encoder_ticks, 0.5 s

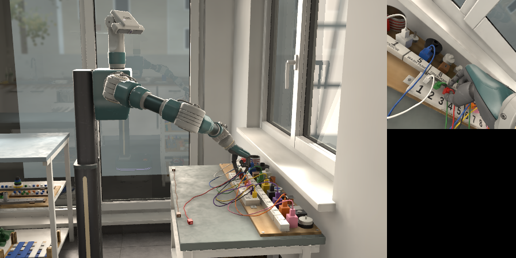R joints 73 35 -100 93 32 -58 81, 611 -74 874, 5 0 -100, 100 -1 5, 11, tips 15 28 125, 15 64 125, 7 43 75, -10 40 66, -21 39 60. Torso joints 767. Base. Camera 187 -1806 1434, 11 97 -20, 99 -11 1
2874,2442,905,3103,2407,1387,2975,11,15,28,125,15,64,125,7,43,75,-10,40,66,-21,39,60,767,0,0,2048

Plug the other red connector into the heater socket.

2881,2448,909,3117,2412,1376,2972,11,15,28,124,15,65,125,6,43,74,-10,41,66,-22,39,59,767,0,0,2048
